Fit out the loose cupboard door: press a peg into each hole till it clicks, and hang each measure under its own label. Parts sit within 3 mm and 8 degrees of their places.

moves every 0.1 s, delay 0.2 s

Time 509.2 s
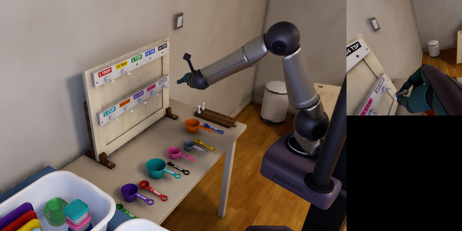C532 R511651562434553553562498578000t515537625i517555626m507544568r490541560l478541554e584573470

R461469466515499521500t501506498i501493497l500500499
R462472473516499521500t501505499i500495498
R463477481516499522500l501500500
R464483491514499520500
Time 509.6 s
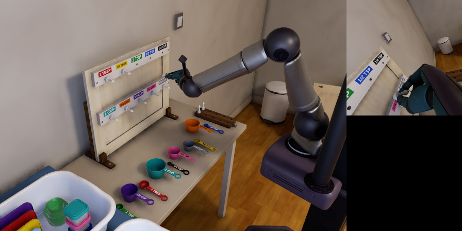C532 R498639550425529560562499578000t515537624i517555626m507544567r490541560l478541554e582576462

R467489502511499516500e466529489
R474494507507499510500
R484497507m500500501
hold
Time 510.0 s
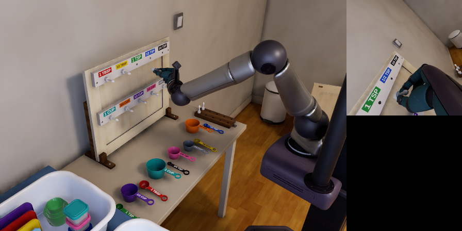C532 R486633548421504562562500579000t515537625i516555626m507544567r490541560l479541554e573583457

hold
hold
hold
hold
hold
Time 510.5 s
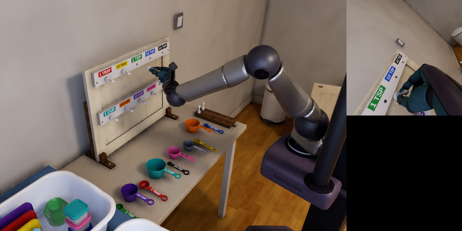C532 R483633549421501561561500579000t515537625i516555626m507544568r490541560l479541554e568587456

R502499500
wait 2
R497499504
R491499508500499500500
R485499513
R481499515499498499500
R481499515
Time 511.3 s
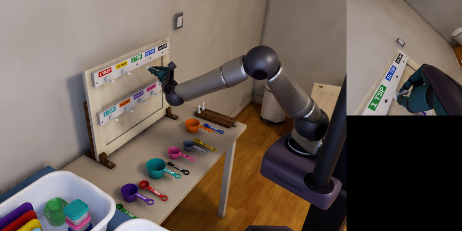C532 R481633550421501561561500579000t515537625i516555626m507544568r490541560l479541554e568587457

R482499513
R485499511
R487499510
R490499509
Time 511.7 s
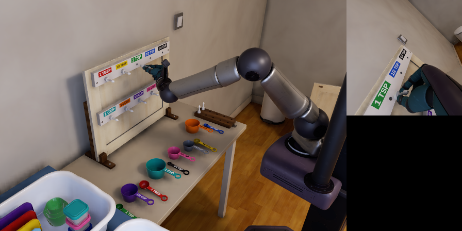C532 R475633555420502560560500580000t515537625i516555626m507544568r490541560l479541554e564590461

R492499508
R492499506
R493499506
R492499507t500505498i501494498
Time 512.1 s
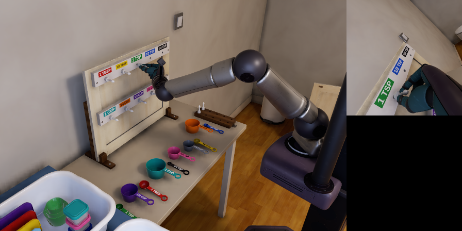C532 R471633558420502560560500580000t515537625i516555626m507544568r490541560l479541554e561593463

R491499508t500507498i501493498m500500499
R490499508i501492498m500500498r500500499l500500499
R489499509t501508497i501491497r500501498
Rt502510497i502490497m500500497l500501498
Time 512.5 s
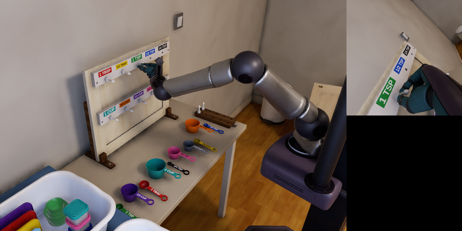C532 R469633559420502560560500580000t514538624i516555626m507544567r490541560l479541554e560594465

Ri502490496r500501498
R495500504m500501498r499501498l500501498
R499500501m500501498
R502499499
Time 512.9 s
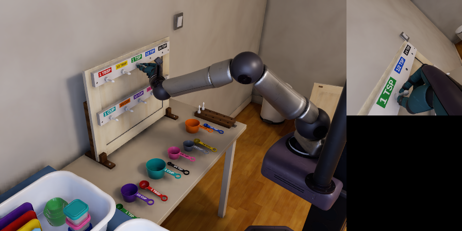C532 R469633559420502560560500580000t514537624i516554625m507544564r490542558l478541552e559595465

R503499499
R503499499
hold
hold
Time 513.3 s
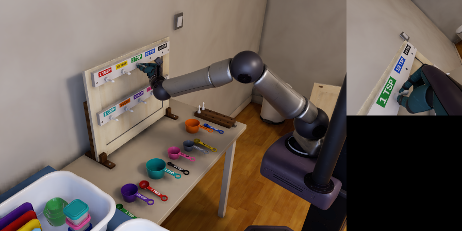C532 R469633559420502560560500580000t515537624i517554625m507545563r489543557l478542551e560594465

Rt501507498i501493498
Rt500505499i500495499m500500502r500500501l500499501
Rm500499503r500499502l501499502
Rm500499503
Rm500499503r500499502l501499502
Rt500503499i500497499m500500501r500500501l500500501
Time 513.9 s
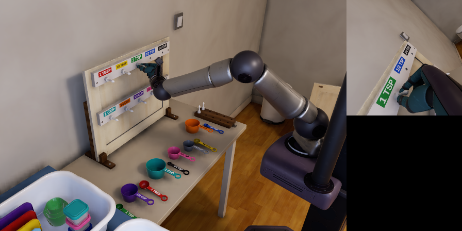C532 R469633559420502560560500580000t515537625i516555626m507544565r490542558l478541553e560594465

R503499499t500500499i500500499m500501498r500501499l500500499
R505499498t500498500i500502500m500501498e500501495
R507499496t500496500i499504500
R513499491t501491500i499511500m500500502r500499501l500500501
R523499484t501493500i499508500m500501503r500500503l500500503
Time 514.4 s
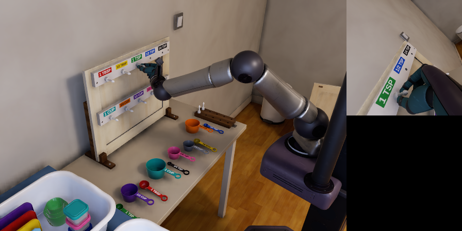C532 R470633559420502560560500580000t514535625i516556626m507545565r490543558l478541553e560594464

R534500481498501497500t500497500m499499506r500498505l500499503
R543503483495501492500l500500502
R546508492490501486500m500500502r500498503l500500502
R546513504487501482500m500500502r500500502l501500502
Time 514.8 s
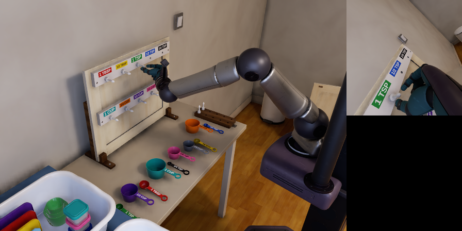C532 R477633554420504560560500580011t515529625i515565626m506544570r490541562l478540555e564591461

R545519517485501480500m500500502r500500502
R545525528485501479500m500500502r500500502l501500502e523480521
R545529537485501479500m500500502e517485524
R546532543485501480500l500500501e511490527
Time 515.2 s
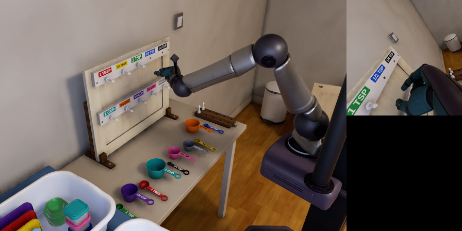C532 R491639556424526559561499579010t515529625i515565626m506544572r490540565l478540557e575580463

R545534547485501481500l500499501e507494531
R544535548486500481500e504497534
R543536550486500482500e501501537
R542536551487500483500
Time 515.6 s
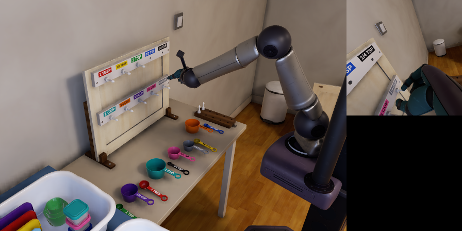C532 R505650569433551553561499579010t515529625i515565626m506544574r490540566l478539559e579577471

R542537551487500483500
R541537552487500483500
R540538552487500483500
R539539552487500483500
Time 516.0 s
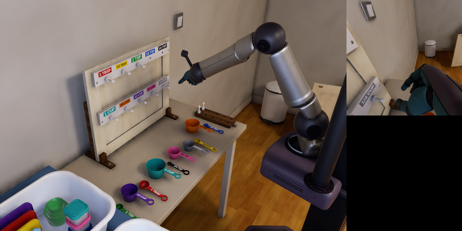C532 R518663584444570544561499579010t515529625i515565626m506544574r490540566l478539559e579577483

R539541551486499483500
R539542551486499483500e503523559
R538543551486499482500
R536544550485499481500
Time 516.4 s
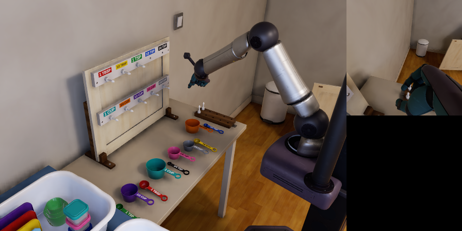C532 R530676600459585533561499579010t515529625i515565626m506544574r490540566l478539559e580581500

R533545547484499480500
R530546542484499480500
R526547536484498480500
R521549529485498480500
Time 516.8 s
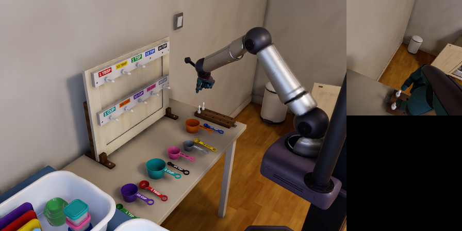C532 R542690615477596518560499580010t515529625i515565626m506544574r490540566l478539559e581591519

R514548520488498484500e490555534
R508546511492499490500e488546522
R504543504
R502541501
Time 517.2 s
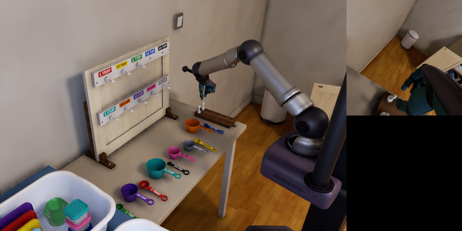C532 R548706624497600502559500581010t515529625i515565626m506544574r490540566l478539559e580607534

R501534500500500499500
R501522500
hold
hold
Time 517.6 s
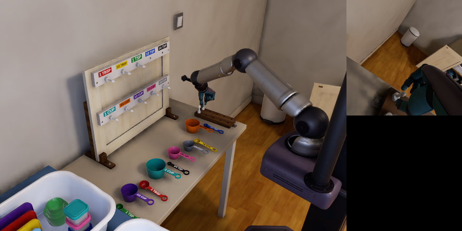C532 R549718624500600500558500581010t515529625i515565626m506544574r490540566l478539559e577618538

hold
hold
hold
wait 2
R500499499
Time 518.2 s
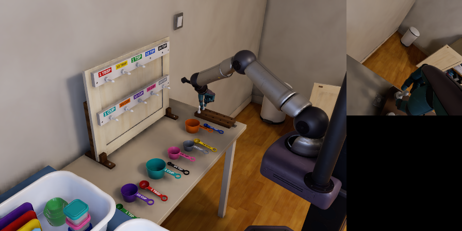C532 R549720624500600500558500581010t515529625i515565626m506544574r490540566l478539559e577619538

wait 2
Rt501506500i501493500
hold
R501500499t500506500i501492500
Rt500506500i501493500
Rt500505499i501493499
Rt500503499
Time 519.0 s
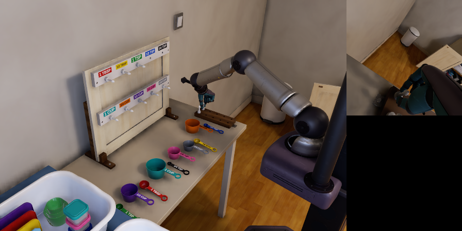C532 R549720624500600500558500581001t515535625i516558626m506544574r490540566l478539559e577619538

Rt500506498i501493497
Rt501510496i502490496m500500497r500500497l501500498
R501492499t501512496i502489496
R501479499m500500497r500500497l501501497
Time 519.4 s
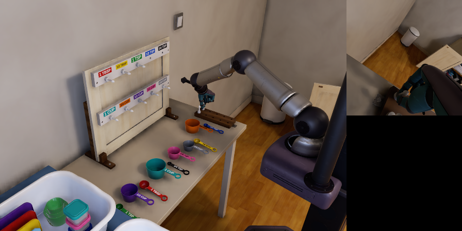C532 R549720624500600500558500581000t515536625i517554626m506544574r490540566l478539559e577619538

R501466499501500501500m500500497r500500497
R500457498502500503500m500500497l501500498
R498452495505500507500i501489496m500500497r500500497l500500498e508463484
R496450488509501511500
